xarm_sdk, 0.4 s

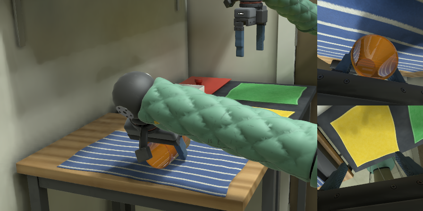R 541 47 1035, 0 0 -100, 0 -100 0, 110. L 495 507 882, 15 -62 -77, 98 22 1, 63. Camera -97 1258 1260, 61 -74 -28, -78 -62 -4
right.set_servo_cartesian([540.6, 47.2, 1034.7, 179.9, 0.1, 0.0])
right.set_gripper_position(850)
left.set_servo_cartesian([495.1, 507.1, 881.5, 179.2, 39.3, 102.3])
left.set_gripper_position(483)

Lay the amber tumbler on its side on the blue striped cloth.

right.set_servo_cartesian([541.1, 47.3, 1034.8, 179.9, 0.1, 0.0])
left.set_servo_cartesian([494.8, 506.5, 875.5, 179.6, 39.3, 102.5])
left.set_gripper_position(694)
